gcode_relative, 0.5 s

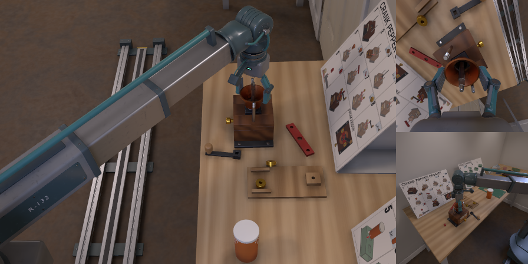R 596 -605 133, 0 0 -100, 51 86 0, 70. Camera -441 -549 1096, 68 7 -73, 3 -100 -7

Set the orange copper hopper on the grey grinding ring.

G91 G1 X0.0 Y0.0 Z-7.4 A0.0 B0.0 C0.0 S59.0
